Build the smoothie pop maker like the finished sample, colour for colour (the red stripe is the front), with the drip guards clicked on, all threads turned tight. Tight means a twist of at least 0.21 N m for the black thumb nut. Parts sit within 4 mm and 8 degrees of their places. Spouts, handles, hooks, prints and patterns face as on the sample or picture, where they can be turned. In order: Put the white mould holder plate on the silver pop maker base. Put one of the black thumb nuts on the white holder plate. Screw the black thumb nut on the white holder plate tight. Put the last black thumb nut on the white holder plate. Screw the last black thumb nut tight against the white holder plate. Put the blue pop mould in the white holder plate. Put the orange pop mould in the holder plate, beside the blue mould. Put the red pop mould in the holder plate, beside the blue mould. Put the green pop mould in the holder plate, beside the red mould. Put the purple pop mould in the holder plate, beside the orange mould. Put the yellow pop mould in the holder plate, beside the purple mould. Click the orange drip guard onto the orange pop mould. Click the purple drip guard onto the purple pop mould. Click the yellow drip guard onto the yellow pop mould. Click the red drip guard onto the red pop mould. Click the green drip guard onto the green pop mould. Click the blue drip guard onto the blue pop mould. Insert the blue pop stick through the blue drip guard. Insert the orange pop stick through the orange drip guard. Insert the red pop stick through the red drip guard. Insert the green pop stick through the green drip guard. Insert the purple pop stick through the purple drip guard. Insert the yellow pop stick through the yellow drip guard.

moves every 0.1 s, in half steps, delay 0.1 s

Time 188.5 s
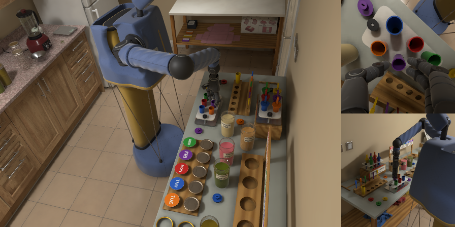C543 R539817620500600501470499596044t500466676i515533678m485532678e491686533

R538480556e541490539
R553488575e563498559
R561492589e571500571
R564494594
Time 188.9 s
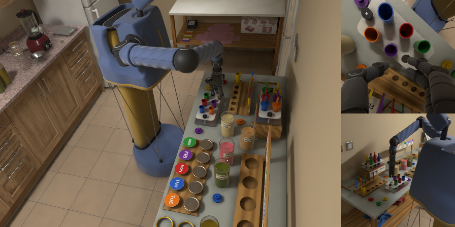C543 R549814634500600501470499596044t500466676i515533678m485532678e503684546

R563496597
R564496594
R564498594e562508586
R564498594e559508588
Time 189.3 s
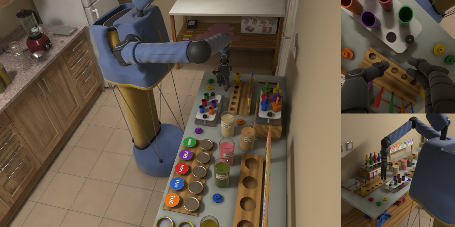C543 R561814651499600501471499596044t500466676i515533678m485532678e518686564

R564498596499500498500e556510591
R564500594t500500501e552514593
R564500594e548516593
R563498593e542512595
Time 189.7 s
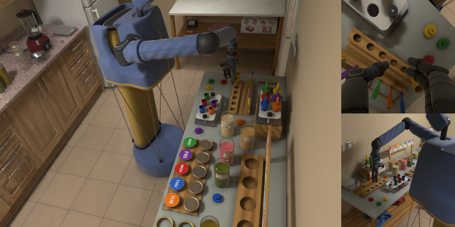C543 R575814671499600500471500596044t500466676i515533678m485532678e529688585

R562498591
R556498582499500498500
R545498568
R532498547
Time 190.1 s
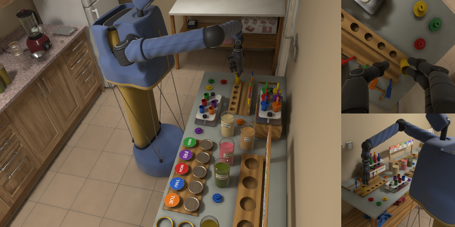C543 R588814691499600500471500596044t500466677i515533678m485532678e536690604

R517498528
R506498513
hold
hold
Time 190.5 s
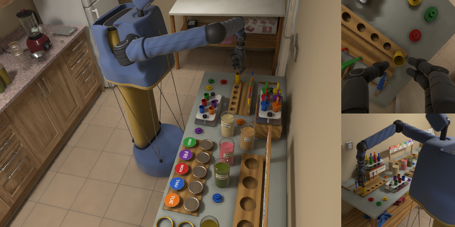C543 R591814695499600500471500596044t500466677i515533678m485532678e537691608

hold
hold
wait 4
R497496499
hold
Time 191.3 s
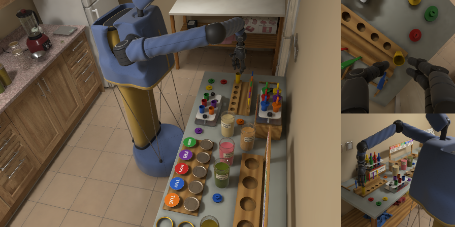C543 R591814695500600500471500596044t500466677i515533678m485532678e537691607

hold
hold
R498508501
R496518500
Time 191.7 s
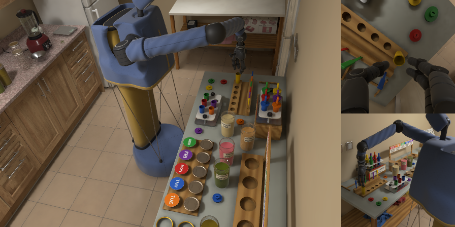C543 R591815694500600500471500596044t500466677i515533678m485532678e537691607

R496532500
R496540500
R496538502e506522504
R496526502
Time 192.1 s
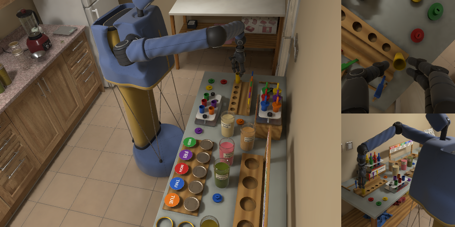C543 R590823694499600500471500596044t500466677i515533678m485532678e538696608

hold
hold
hold
hold
hold
